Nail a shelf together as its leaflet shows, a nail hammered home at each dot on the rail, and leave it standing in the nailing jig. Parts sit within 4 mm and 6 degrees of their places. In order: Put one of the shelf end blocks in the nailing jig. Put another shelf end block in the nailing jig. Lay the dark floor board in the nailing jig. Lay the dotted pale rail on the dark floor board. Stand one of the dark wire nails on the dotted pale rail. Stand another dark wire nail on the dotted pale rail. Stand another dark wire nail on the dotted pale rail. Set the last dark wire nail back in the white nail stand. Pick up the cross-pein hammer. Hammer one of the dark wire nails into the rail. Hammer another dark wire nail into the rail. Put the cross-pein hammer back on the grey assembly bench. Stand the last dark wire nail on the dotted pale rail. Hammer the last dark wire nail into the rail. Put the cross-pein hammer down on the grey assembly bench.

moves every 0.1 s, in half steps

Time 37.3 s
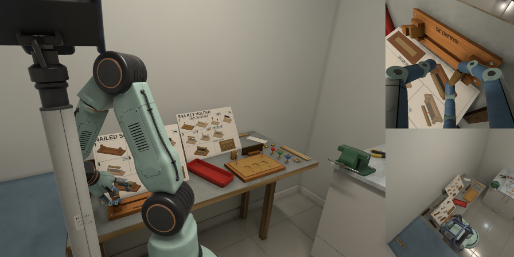C521 R427634424537579548414549485041t500466646i521512647m477514648e453513387

R503500493498500499500
R502500494494500498500
R497502503487500495500
R494502510478500491500
R494506515475500487500
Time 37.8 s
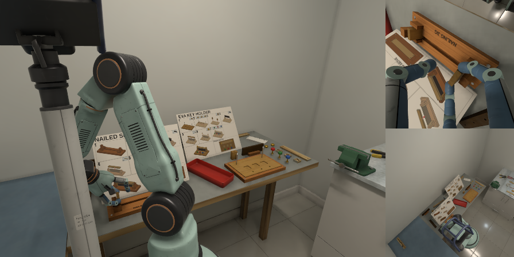C521 R427634424541582540416551480041t500466646i520513647m476514648e453514388

R494512515475500487500
R493516512480498490500
R494518510486498492500
R495516507492500494500
R497516503498500495500
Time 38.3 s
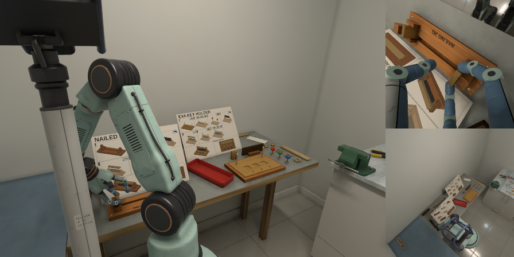C521 R425638427548583527421555471041t500466646i521512647m477514648e446518393

R497516501
R497514501502500496500
R500512500
R502510501
hold
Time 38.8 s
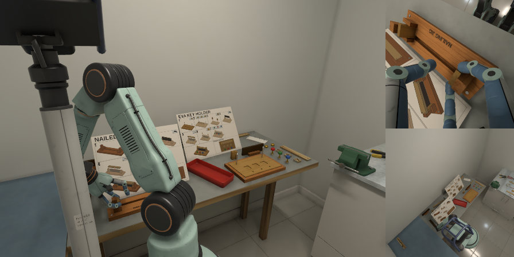C521 R425642427550582527423557472040t500466646i520512647m477514648e442520395

R500502500
hold
hold
Ri495500499m505500499
Ri498500500m502500500
Rt500499500i501501500m499501500
